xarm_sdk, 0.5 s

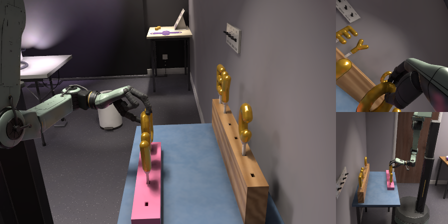R 326 219 247, 77 -4 -63, 63 20 75, 24, tips 20 32 148, 31 76 150, 8 75 150, -14 52 67. Base. Camera 701 -693 670, -27 88 -39, 96 28 -4
arm.set_servo_cartesian([326.0, 219.1, 247.4, 129.9, 10.1, 95.6])
arm.set_gripper_position(180)
arm.move_thumb(19.6, 32.0, 148.3)
arm.move_index(30.5, 75.8, 149.6)
arm.move_middle(8.5, 75.4, 150.1)
arm.move_ring(-13.5, 51.8, 67.3)
base.move(0.0, 0.0, 0.0)

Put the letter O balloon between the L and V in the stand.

arm.set_servo_cartesian([331.3, 219.2, 237.1, 131.0, 10.6, 95.0])
arm.set_gripper_position(70)
arm.move_thumb(21.8, 57.0, 140.7)
arm.move_index(29.1, 65.2, 146.3)
arm.move_middle(7.8, 63.3, 145.5)
arm.move_ring(-13.5, 51.9, 67.3)
base.move(0.1, 0.0, 0.0)
